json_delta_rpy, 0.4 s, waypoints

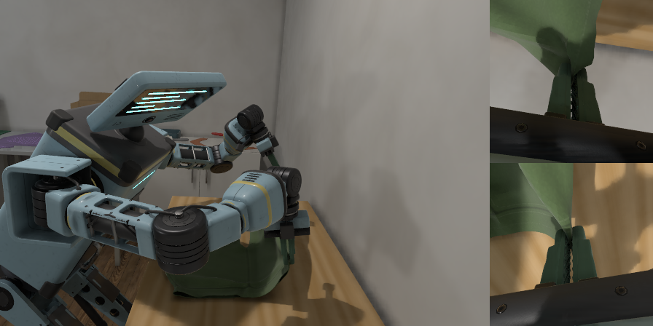R 600 -122 899, 16 3 -99, 98 7 16, 5. L 555 298 1016, 52 4 -85, -6 100 1, 4. Base. Camera 546 -973 1370, -8 96 -26, 99 10 6

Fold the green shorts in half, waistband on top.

{"right": {"position": {"x": 0.6, "y": 0.1, "z": 0.0}, "rotation": {"roll": 0.0, "pitch": -0.1, "yaw": 0.0}, "grip": 0.00}, "left": {"position": {"x": 0.4, "y": 0.2, "z": -0.4}, "rotation": {"roll": 0.1, "pitch": 0.0, "yaw": 0.1}, "grip": 0.00}, "base": {"forward": -24.8, "left": -2.0, "turn_left": 0.0}}
